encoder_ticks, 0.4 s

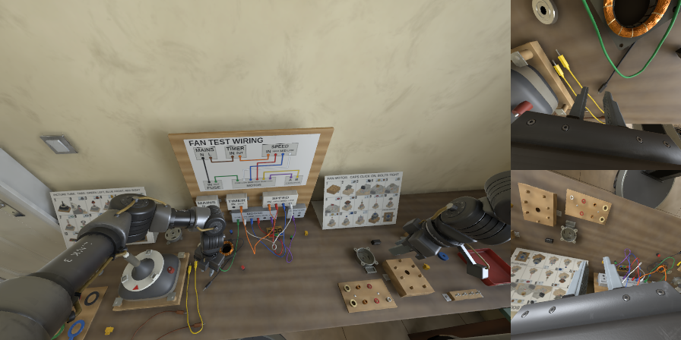R joints 68 89 -71 138 -77 -6 109, 326 -448 352, 17 11 -98, -48 88 1, 28. L joints 65 10 -115 79 -73 -13 -45, 399 175 76, -18 23 -96, -48 -87 -12, 28. Torso joints 921. Base. Camera 134 -6 864, 74 -6 -67, -7 -100 0
2821,3058,1236,3615,1171,1980,3289,28,2789,2166,740,2952,1214,1895,1539,28,921,0,0,2048

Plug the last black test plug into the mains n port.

2821,3058,1236,3615,1170,1980,3290,28,2784,2139,707,2935,1222,1938,1367,28,921,0,0,2048
